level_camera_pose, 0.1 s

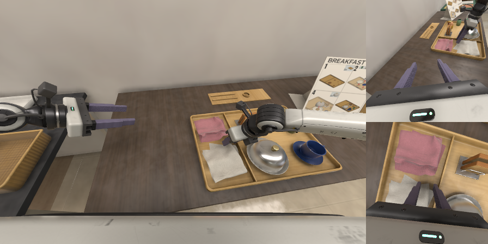R 218 502 280, -7 96 25, 97 0 26, 42. L -209 340 303, 68 53 50, 60 0 -80, 70. Base. Head 0 52. Camera 1361, 0 78 62, 100 0 0
R554625320493596525597500526042 L448585326568553550560500420070 B500500500 E500500

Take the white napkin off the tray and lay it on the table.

R554627320493596526597500526042 E501500
